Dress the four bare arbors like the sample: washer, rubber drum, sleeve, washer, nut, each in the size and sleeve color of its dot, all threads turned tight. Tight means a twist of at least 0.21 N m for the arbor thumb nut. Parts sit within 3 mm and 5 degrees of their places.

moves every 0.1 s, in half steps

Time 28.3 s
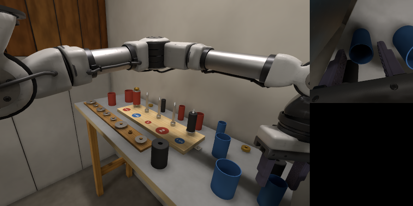C521 R568567302500600500401500512051e500502363

R501526498
R500512500
hold
hold
R500500500500500500479
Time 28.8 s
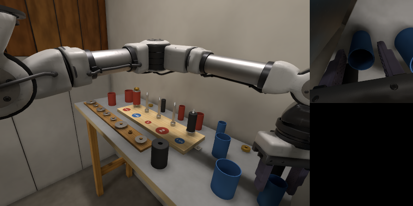C521 R568569302500600500401500512051e500503363

hold
hold
hold
hold
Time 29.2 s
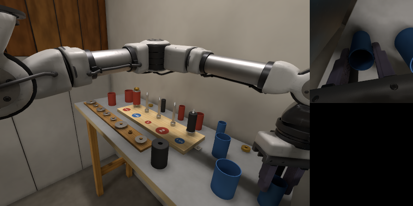C521 R568569302500600500401500512035e500503363

hold
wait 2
R499486502500496500500
R496470509500492500500
R484452532500484500500
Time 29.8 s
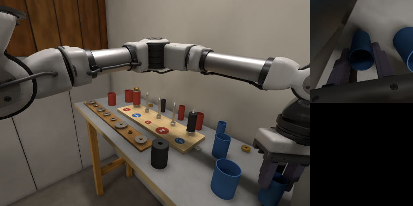C521 R567567303500600500400500509035e500502364

R475442557500478500500
R465442577500474500500
R461450586500472500500
R459454589502470501500
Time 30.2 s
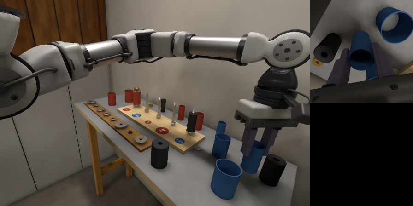C521 R561555318501600500400501491035e488495373

R459454589501470503500
R459454589499470502500
R460454587500470500500
R459454589502470501500
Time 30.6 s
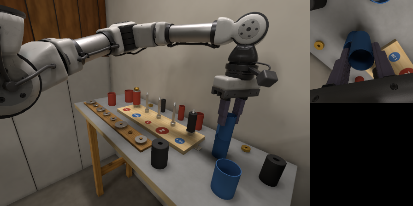C521 R552545336500600500405500469035e473489381

R459454589502472501500
R459454589500470500500
R460456587500470500500
R463468582500474500500
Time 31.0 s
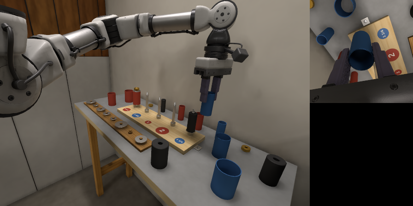C521 R543535355500600500414500449035e458485385

R469484569500478500500
R480508546502484501500
R490528524502490501500
R496534509
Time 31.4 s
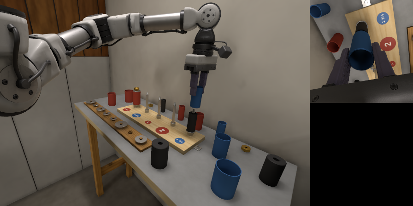C521 R539536366500600501421501439035e450485387

R499528502
R500516500
R501506498
hold
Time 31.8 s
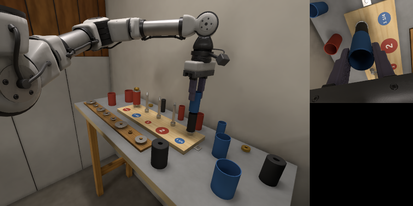C521 R538540366500600501421501438035e450487388

hold
R500500500
R500504500
R500506500497500501500
R500508500
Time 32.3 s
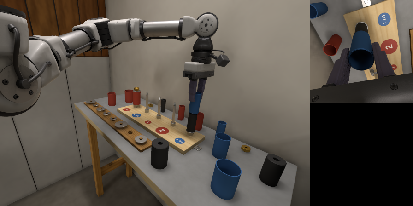C521 R538541366500600500421500438035e450487388

R500508500
R500506500
R500506500
R500506500
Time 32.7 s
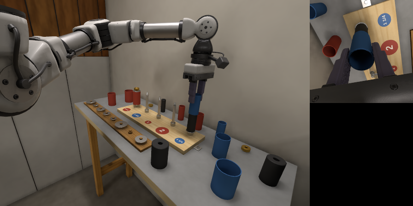C521 R538542366500600500421500438035e450488388

R500508500
R500510500
R500510500
hold
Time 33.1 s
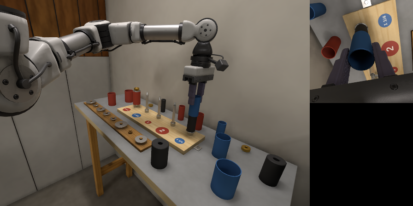C521 R538544366500600500421499438036e450489389

hold
hold
R500514500500500500508
R500532500
R500550500
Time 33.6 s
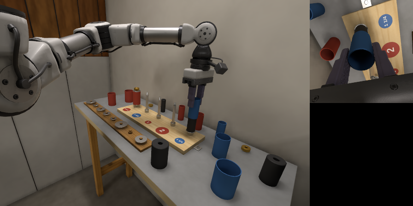C521 R538547366499600500421499438036e450490389

R500560500
R500556500
R500544500
R500530500
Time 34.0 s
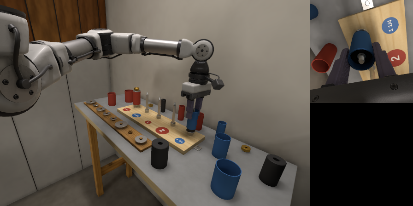C521 R538558366499600500421499438036e451496390

R500520500500500500508
hold
hold
R500504500500500500510
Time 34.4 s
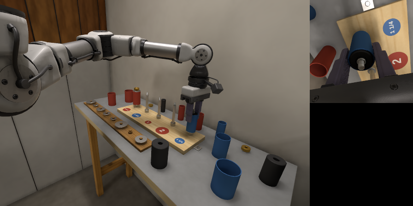C521 R538561366500600500421499438037e451497390

R500504500500500500509
hold
hold
hold
hold
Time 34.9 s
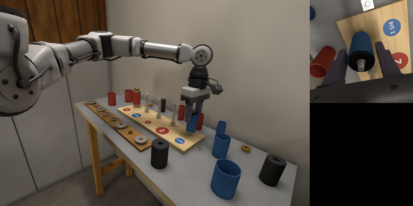C521 R538561366500600500421499438046e451497391

R500484500
R499466502
R496438505
R488418506
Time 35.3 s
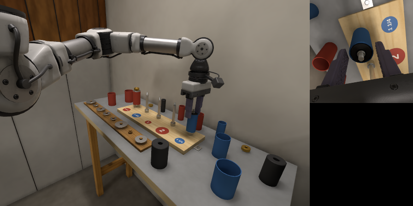C521 R538554367500600500421500438046e450493390

R475420510
R459440516500500500505
R439474526
R422504533
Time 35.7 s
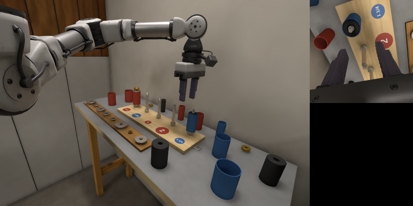C521 R530541370500600500421500438048e441487390

R409520541e405518508
R406522543e401524503
R404522542
R402524542
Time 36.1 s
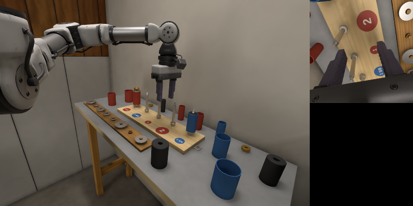C521 R510546379500600500421500438051e419492390

R402524542
R402524542
R404524542
R403522544
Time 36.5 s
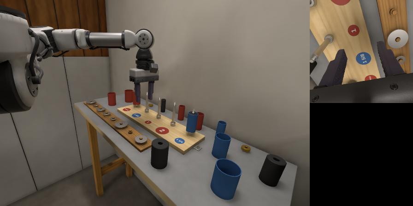C521 R489551388500600500421500438051e398496385

R402522542
R402524542
R404524542502500501500
R404524542
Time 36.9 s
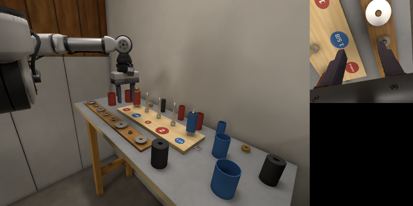C521 R468556396500600500421500438051e380501375

R404528542
R408534540
R421542535
R438548528
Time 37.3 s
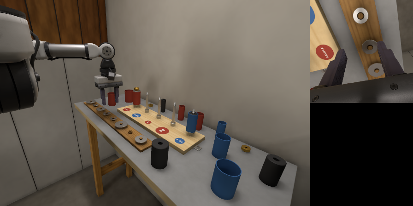C521 R449563405500600500421500438051e367506365

R463542518
R483532507
R497516501501500503500
hold
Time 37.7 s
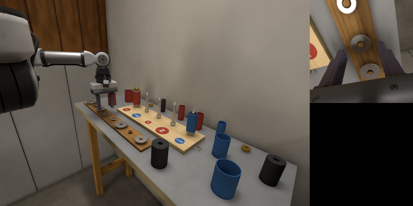C521 R444570407500600500421500438051e365510362

hold
R500500500
R500502500
R499508502
R501514503499500497500
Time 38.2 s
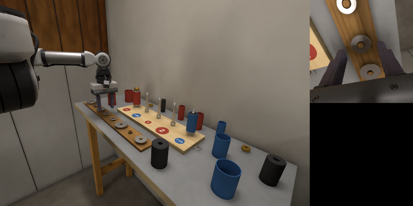C521 R444570407499600500421499438051e365510363

R501524503
R501530503
R500526500
R500516500
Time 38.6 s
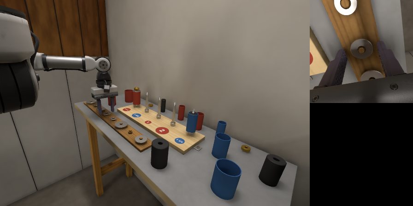C521 R444576407500600499421500438051e365513363

R500508500
hold
hold
R500500500500500500479
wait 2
